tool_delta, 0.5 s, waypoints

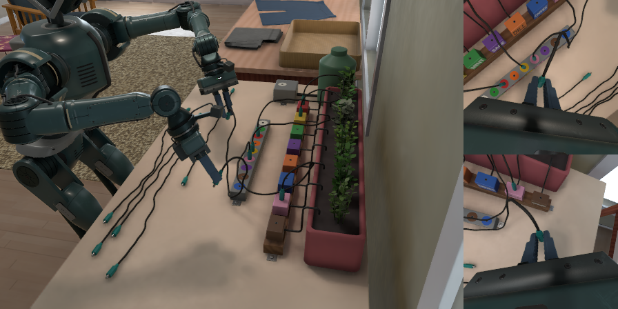R -56 585 816, 48 87 -13, 22 -26 -94, 13. L -32 607 1173, 27 91 -33, -90 11 -43, 13. Base. Camera 780, -2 54 84, 100 3 0

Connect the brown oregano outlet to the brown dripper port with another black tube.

R583543534492537541487 L593509532503543483488 B500500500
